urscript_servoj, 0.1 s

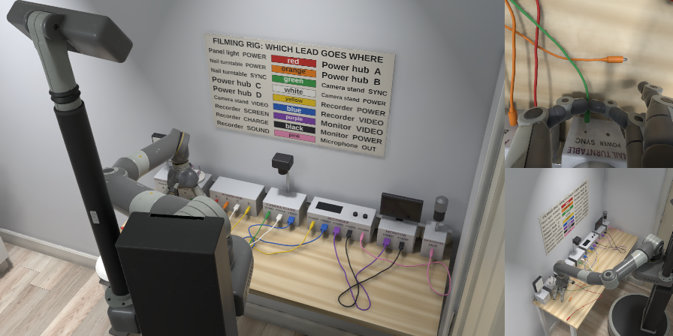R joints -62 100 -79 76 -57 -93 110, 644 241 41, -3 -1 -100, 15 99 -2, 0, tips 0 -13 158, 30 94 177, 0 8 161, -30 107 171. Torso joints 859. Base. Camera -809 -318 1312, 79 17 -59, 16 -99 -6
servoj([-1.0756, 1.7384, -1.3701, 1.3344, -0.9868, -1.6280, 1.9273])
rq_move(255)
set_thumb([0.000, -0.013, 0.158])
set_index([0.030, 0.094, 0.177])
set_middle([0.000, 0.008, 0.161])
set_ring([-0.030, 0.107, 0.171])
set_torso([0.859])
set_base([0.000, 0.000, 0.0000])

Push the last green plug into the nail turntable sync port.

servoj([-1.0710, 1.7387, -1.3702, 1.3295, -0.9877, -1.6274, 1.9276])
set_thumb([0.000, -0.008, 0.155])
set_middle([0.000, 0.000, 0.156])
set_ring([-0.030, 0.108, 0.170])
set_base([0.000, 0.000, -0.0002])
